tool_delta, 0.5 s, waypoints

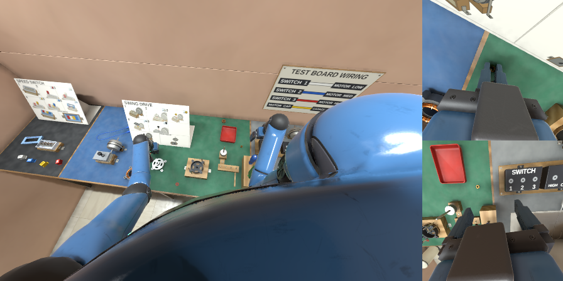R 279 692 395, 0 98 21, 100 0 -2, 94. L -378 877 400, -3 98 18, 99 0 14, 14. Base. Camera 1740, 0 87 49, 100 0 0

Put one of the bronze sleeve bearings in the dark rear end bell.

R500500500 L503508459500499501486 B500500500
